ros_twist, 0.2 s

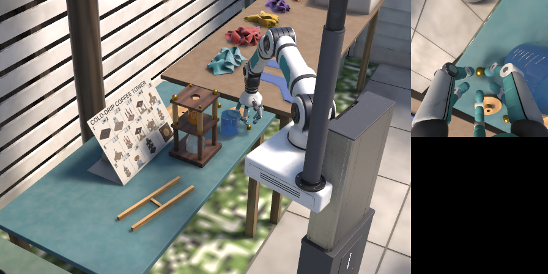R 579 -384 56, 0 1 -100, 100 -5 0, 44, tips 0 -30 147, 29 -9 146, 18 24 146, -17 24 147, -28 -9 147. Base. Camera -607 1284 1438, 53 -61 -59, -75 -66 0

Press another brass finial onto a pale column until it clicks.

twist: {linear: {x: -0.006, y: -0.001, z: -0.050}, angular: {x: 0.00, y: 0.00, z: 0.00}}
gripper: {position: 0.044}
thumb: {thumb_x: 0.000, thumb_y: 0.000, thumb_z: 0.000}
index: {index_x: 0.000, index_y: 0.000, index_z: 0.000}
middle: {middle_x: 0.000, middle_y: 0.000, middle_z: 0.000}
ring: {ring_x: 0.000, ring_y: 0.000, ring_z: 0.000}
little: {little_x: 0.000, little_y: 0.000, little_z: 0.000}
cmd_vel: {linear: {x: 0.000, y: 0.000}, angular: {z: 0.00}}
